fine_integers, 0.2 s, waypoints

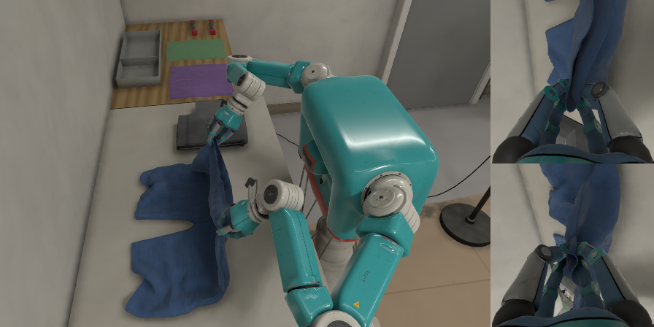R 419 -157 191, 61 23 -76, -65 69 -31, 0, tips 0 -9 124, 8 0 125, 0 5 127, -9 0 124. L 417 181 189, 60 -25 -76, -66 -69 -29, 4, tips 0 8 124, 7 0 126, 0 -9 126, -7 0 126. Base. Camera 444 737 946, -11 -72 -69, -99 15 0
41860,-15744,19140,-10128,22079,-581,28,0,-880,12405,762,0,12506,0,489,12656,-929,0,12359,41694,18061,18921,-26535,12280,-10857,360,0,794,12371,732,0,12618,0,-906,12554,-713,0,12598,0,0,0

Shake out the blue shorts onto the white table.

40685,-15479,18042,-10331,22189,-395,0,0,2232,9952,-3436,0,8257,0,-3983,8128,2850,0,8702,40845,17778,18022,-26585,12443,-10706,0,0,-2261,9868,-3716,0,8222,0,3178,8315,3626,0,8168,-3,-3,8
